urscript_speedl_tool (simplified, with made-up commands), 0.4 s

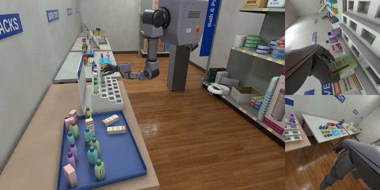R 156 273 1727, 0 100 0, -66 0 75, 96, tips 15 -12 123, 26 105 124, 5 106 125, -16 106 122, -40 102 103. L -325 520 1455, -89 36 -29, 35 11 -93, 41, tips 15 -17 125, 23 -74 126, 5 -73 125, -12 -43 56, -28 -40 51. Base. Camera 742, 1 44 90, 100 -3 0

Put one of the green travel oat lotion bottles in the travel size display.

right: speedl(in_tool([0.000, 0.000, 0.000, 0.00, 0.00, 0.00]), a=5)
right: rq_move(0)
right: set_thumb([0.000, 0.000, 0.000])
right: set_index([0.000, 0.000, 0.000])
right: set_middle([0.000, 0.000, 0.000])
right: set_ring([0.000, 0.000, 0.000])
right: set_little([0.000, 0.000, 0.000])
left: speedl(in_tool([0.050, -0.097, -0.004, 0.19, -0.24, 0.33]), a=5)
left: rq_move(184)
left: set_thumb([0.000, 0.000, 0.000])
left: set_index([0.000, 0.000, 0.000])
left: set_middle([0.000, 0.000, 0.000])
left: set_ring([0.000, 0.000, 0.000])
left: set_little([0.000, 0.000, 0.000])
set_base([0.000, 0.000, 0.000])
